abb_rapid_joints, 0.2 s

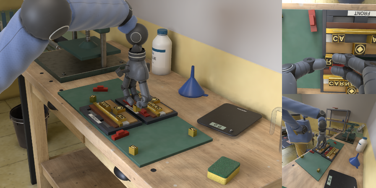R joints 4 134 -8 110 -71 40 54, 518 -669 967, -1 -1 -100, 53 84 -2, 11, tips 0 -18 159, 15 16 160, -15 16 160. Torso joints 399. Base. Camera -680 -1281 1626, 81 41 -42, 45 -89 1
MoveAbsJ [3.7,134.4,-7.6,109.5,-71.0,39.5,53.9], vmax, fine, tool0;
g_MoveTo 10.7;
Set_thumb [0.0,-17.7,158.8];
Set_index [15.2,15.6,160.2];
Set_middle [-15.2,15.6,160.3];
Set_torso [398.7];
Set_base [0.0,0.0,0.0];

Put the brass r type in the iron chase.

MoveAbsJ [4.4,134.5,-4.8,115.2,-70.2,39.8,59.3], vmax, fine, tool0;
g_MoveTo 0.0;
Set_thumb [0.0,-11.1,155.1];
Set_index [15.2,9.7,157.1];
Set_middle [-15.2,9.7,157.4];
Set_torso [399.7];
